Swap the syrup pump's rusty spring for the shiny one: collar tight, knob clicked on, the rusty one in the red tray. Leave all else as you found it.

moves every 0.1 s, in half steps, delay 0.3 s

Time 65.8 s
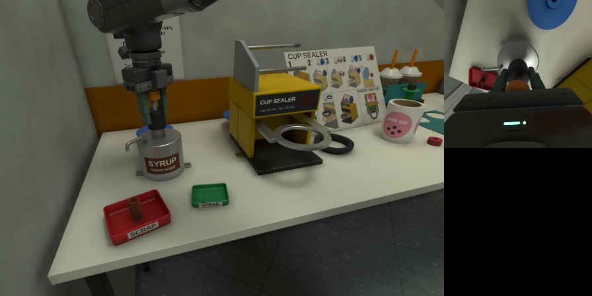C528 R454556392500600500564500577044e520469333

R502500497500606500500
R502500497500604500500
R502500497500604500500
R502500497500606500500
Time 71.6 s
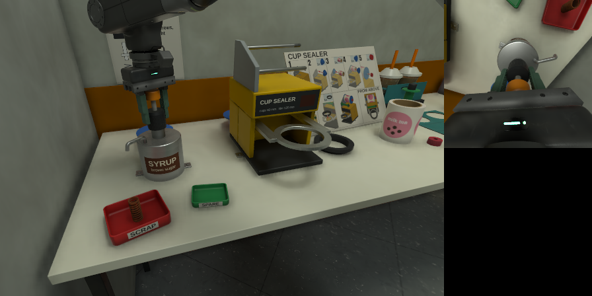C528 R454556392500600500432500427045e520469333

R501498498500608500500
R501498498500610500500
R501498498500610500500
R501498498500608500500
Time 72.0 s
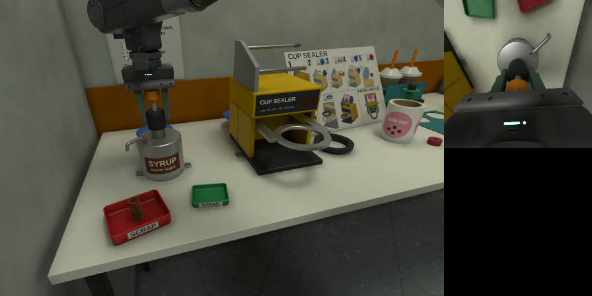C528 R454556392500600500401500484045e520469333

R501498498500608500500
R501498498500610500500
R501498498500610500500
R501498498500610500500
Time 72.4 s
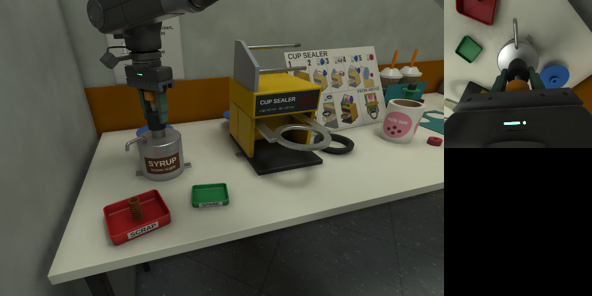C528 R454557392500600500422500562045e520469333

R502498497500608500500
R502498497500608500500
R502498497500610500500
R502498497500610500500
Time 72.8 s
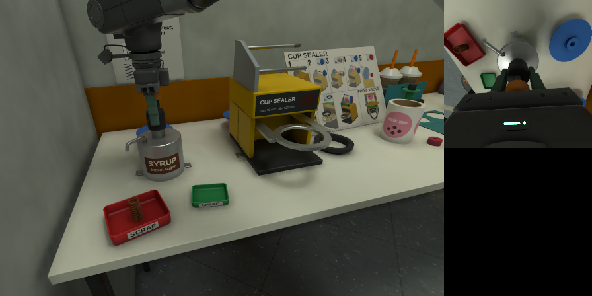C528 R454557392500600500494500600045e520470333

R501498498500610500500
R501498498500610500500
R502498497500608500500
R502498497500608500500
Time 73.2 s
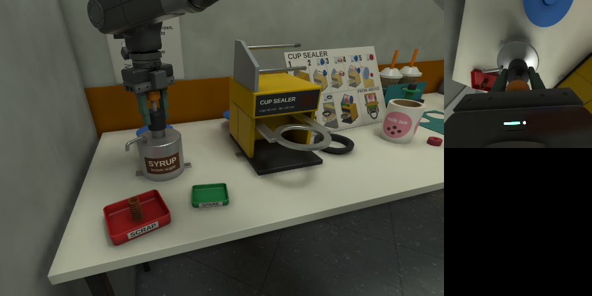C528 R454557392500600500570500572045e520469333

R502498497500610500500
R502498497500610500500
R501498498500608500500
R501498498500608500500
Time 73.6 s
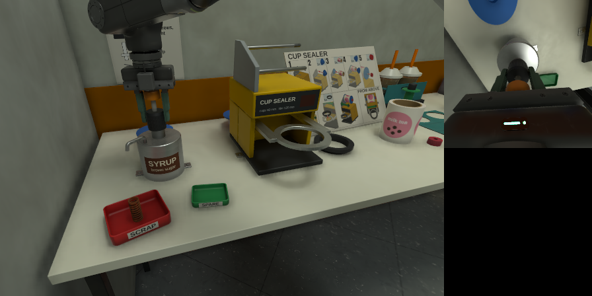C528 R454557392500600500600500496045e520469333

R501498498500610500500
R501498498500610500500
R502498497500610500500
R501498498500610500500
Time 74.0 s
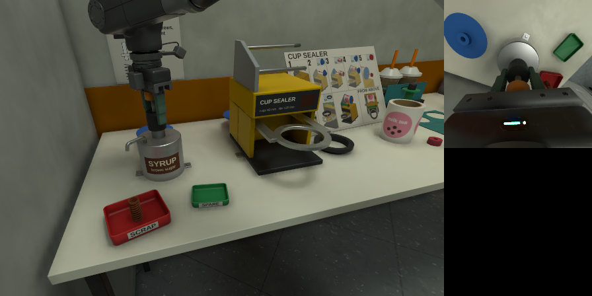C528 R454557392500600500565500424045e520469333

R501498498500602500511
R501498498500564500500
R501498498500516500500
R501498498500460500500
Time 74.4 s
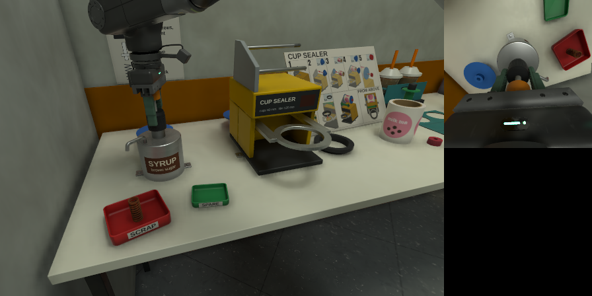C528 R454557392500600500478500402045e520469333

R502498497500414500500
R503498499500394500500
R503498499500390500500
R503498499500390500500
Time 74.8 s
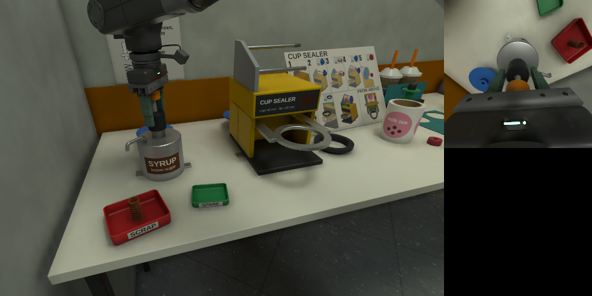C528 R454557392500600500491500400056e520469333

R503498499500392500500
R503498499500392500500
R503498499500390500500
R501498498500390500500
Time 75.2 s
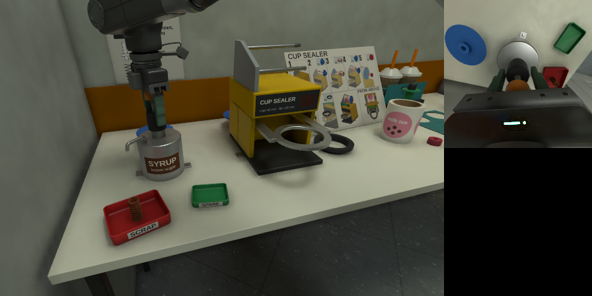C528 R454557392500600500575500434056e520469333

R501498498500392500500
R501498498500392500500
R503498499500390500500
R503498499500390500500
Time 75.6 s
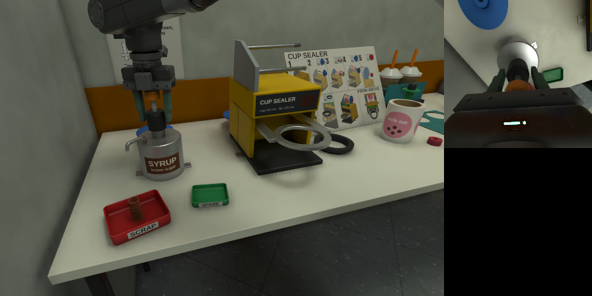C528 R454557392500600500599500511056e520469333

R503498499500392500500
R501498498500392500500
R501498498500390500500
R503498499500390500500
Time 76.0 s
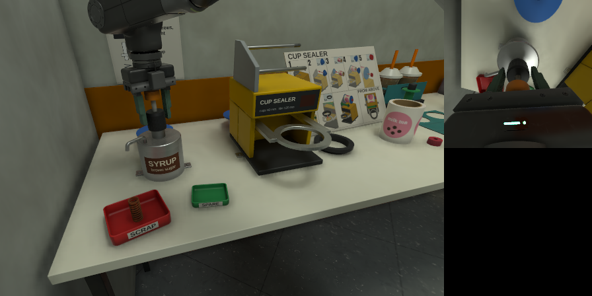C528 R455557392500600500558500581056e520469333

R503498499500392500500
R503498499502392501500
R501498498502390501500
R501496498500390500500
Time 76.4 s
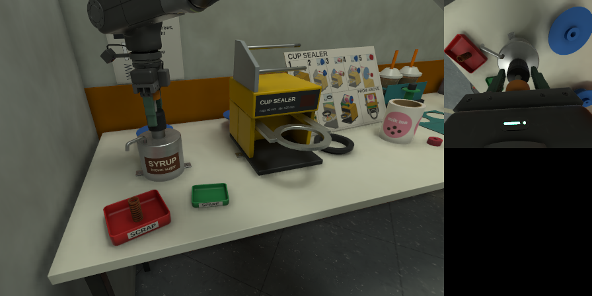C528 R455557392500600500479500598056e520470333

R501496498500392500500
R503498499500392500500
R503498499500392500500
R502498501500390500500
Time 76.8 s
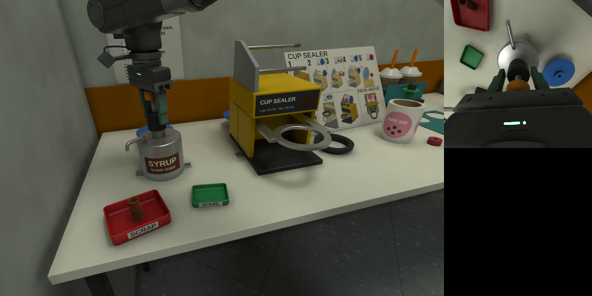C528 R454556392500600500413500550056e520469333

R501498498500390500500
R501498498500392500500
R501498498502398501460
R503498499500436500460
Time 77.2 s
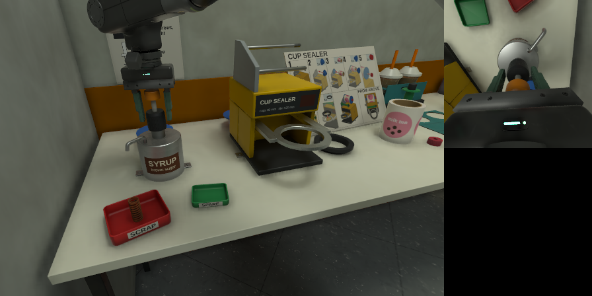C528 R454556392500600500402500479056e520469333

R503498499500476500460
hold
R501498498499498502460
R501498498500500500490
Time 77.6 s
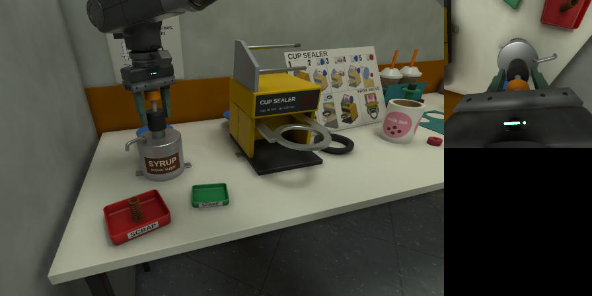C528 R454556392500600500431500427052e520469333

R501498498500500500490
R501498498499500502490
hold
hold
hold
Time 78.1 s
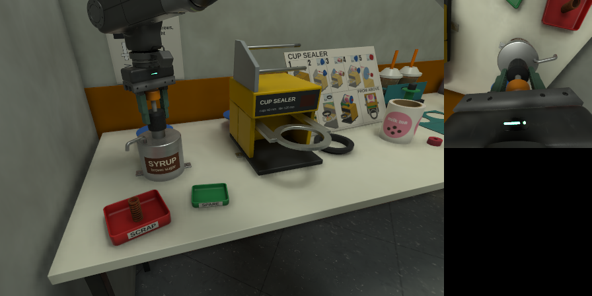C528 R455556392500600500432500427045e520469333

hold
R501498498500546500500
R501498498500594500500
R501498498500608500500
R501498498500608500500
R503498499500610500500
R503498499500610500500
